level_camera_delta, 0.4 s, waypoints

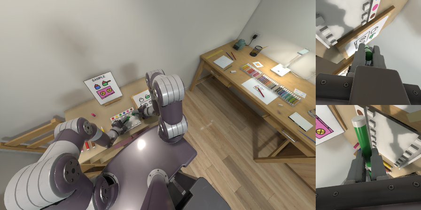R -186 773 350, -84 53 14, 37 74 -57, 16. L -241 759 295, 27 49 83, -36 -75 56, 16. Base. Camera 860, 0 88 48, 100 0 0

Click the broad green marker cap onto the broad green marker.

R500500500500500500485 L503501504500500500484
